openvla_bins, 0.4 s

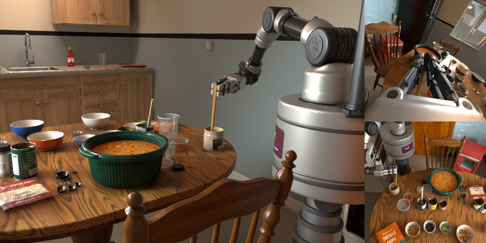R 148 -135 1403, -65 32 -69, -76 -33 56, 15. Camera 483, 2 -97 -24

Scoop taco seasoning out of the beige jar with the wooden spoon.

133 153 104 176 138 133 0
